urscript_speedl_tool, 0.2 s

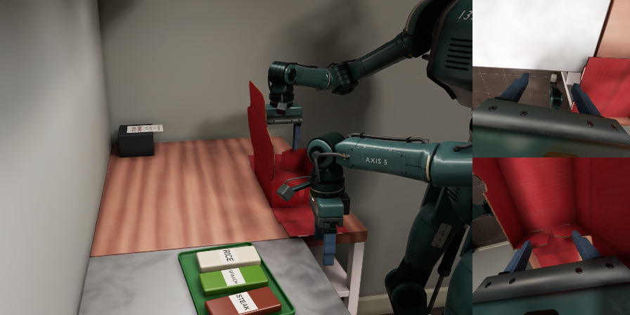R 125 424 1257, 0 100 1, -99 0 -15, 80. L 179 494 829, 3 100 0, -2 0 100, 84. Base. Camera 508, 0 34 94, 100 0 0

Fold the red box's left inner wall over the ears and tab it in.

speedl(in_tool([0.000, 0.000, 0.000, 0.00, 0.00, 0.00]), a=5) # right
rq_move(70) # right
speedl(in_tool([0.000, 0.005, 0.000, 0.00, 0.00, 0.00]), a=5) # left
rq_move(59) # left
set_base([0.000, 0.000, 0.00])
